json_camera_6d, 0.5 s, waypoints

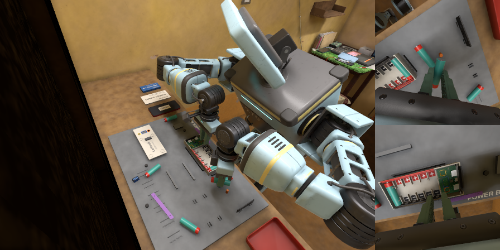R 68 58 824, -5 73 68, -50 -61 61, 18. L 113 185 683, -5 79 61, -21 59 -78, 17. Base. Camera 1483, 5 -73 -68
{"right": {"position": [0.068, 0.058, 0.824], "rotation": [-0.862, 0.310, -0.401, -0.504, -0.608, 0.613], "gripper": 0.018}, "left": {"position": [0.113, 0.185, 0.683], "rotation": [0.975, 0.171, -0.140, -0.215, 0.588, -0.780], "gripper": 0.017}, "base": [0.000, 0.000, 0.000]}

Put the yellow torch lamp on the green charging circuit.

{"right": {"position": [0.028, -0.033, 0.917], "rotation": [-0.862, 0.313, -0.399, -0.505, -0.609, 0.612], "gripper": 0.018}, "left": {"position": [0.098, 0.128, 0.742], "rotation": [0.924, -0.156, 0.349, 0.380, 0.480, -0.791], "gripper": 0.000}, "base": [0.000, 0.000, 0.000]}
